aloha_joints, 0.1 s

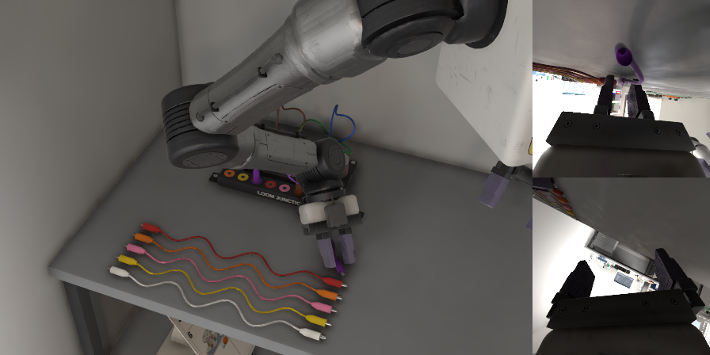R joints -31 5 -15 124 41 -103 33, 126 -67 983, -36 61 -71, -31 -79 -52, 94. L joints 36 34 -96 83 84 -80 49, 215 194 862, -73 2 -69, -2 -100 0, 24. Torso joints 681. Base. Camera -582 568 1827, 71 -22 -66, -29 -96 0
[0.629, 0.590, -1.678, 1.453, 1.472, -1.391, 0.861, 0.25, -0.545, 0.083, -0.253, 2.160, 0.710, -1.792, 0.567, 1.00, 0.681, 0.000, 0.000, 0.000]

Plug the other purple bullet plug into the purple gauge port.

[0.628, 0.590, -1.678, 1.453, 1.472, -1.391, 0.862, 0.01, -0.545, 0.083, -0.253, 2.160, 0.710, -1.792, 0.567, 1.00, 0.681, 0.000, 0.000, 0.000]
